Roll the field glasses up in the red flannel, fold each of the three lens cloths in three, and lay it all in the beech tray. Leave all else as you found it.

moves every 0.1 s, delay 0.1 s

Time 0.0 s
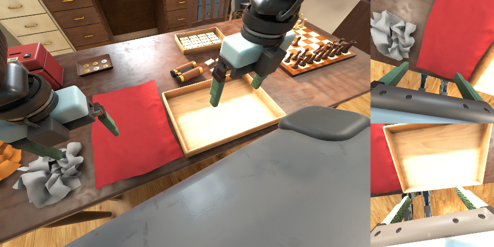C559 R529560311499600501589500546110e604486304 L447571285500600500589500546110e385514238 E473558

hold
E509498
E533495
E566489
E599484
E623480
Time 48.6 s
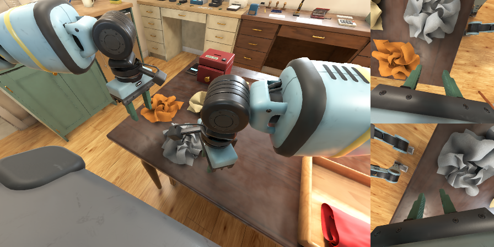C550 R517591295501600501478500598036e587525266 L466578330500600500446500416050e391526315 E525550

hold
hold
hold
R495502503
R489504507500499500496
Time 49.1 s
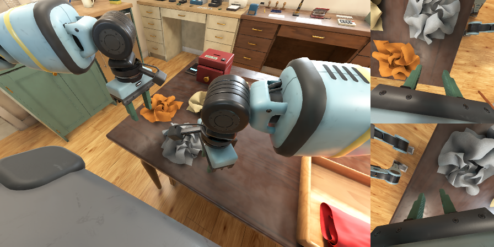C550 R517591295500600501478499598036e587525266 L466577330500600500446500416050e391526315 E525550

R482507511500498500500
R478509513499498500500
R479511512499498500500
R484512511
R491514508501499501500
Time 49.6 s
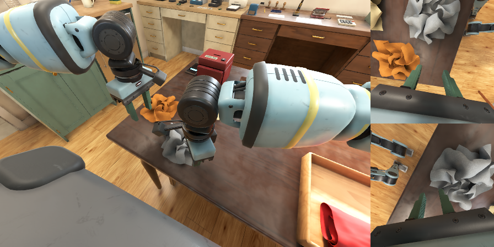C550 R507595301501600499475501597032e578529271 L466577330500600500446500416050e391526315 E525550

R496516506
R498515504e496507502
R499514502500500500500e495504502
R500511501
R500508501
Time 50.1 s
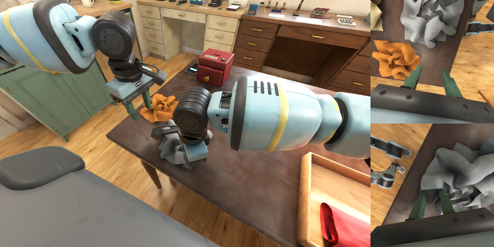C550 R505603304500600500474500597032e574533273 L466577330500600500446500416050e391526315 E525550

R500506500500500500497
R500504499500500500508
R500504499
R500504499
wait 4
R500504499499500500494
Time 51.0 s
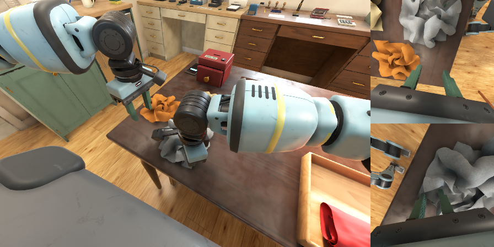C550 R505604304500600501474499597030e574534273 L466577330500600500446500416050e391526316 E525550

hold
hold
hold
R500504499499500500493
hold
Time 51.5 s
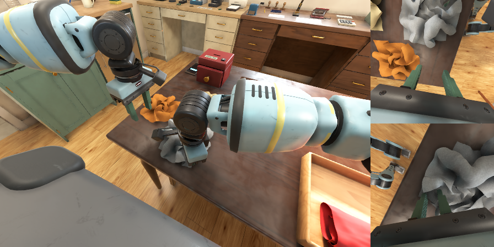C550 R505604304500600501475499597017e574534273 L466577330500600500446500416050e391526315 E525550

hold
hold
R501504498499500500494
hold
hold
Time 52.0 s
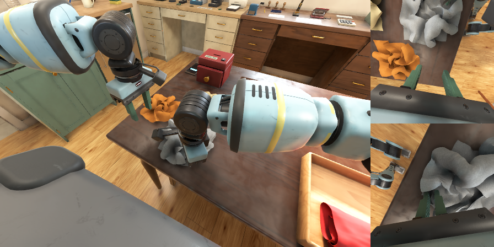C550 R505604304500600501475499597012e574534273 L466577330500600500446500416050e391526315 E525550

hold
R500504499499500499496
hold
R501504498499500500500
hold
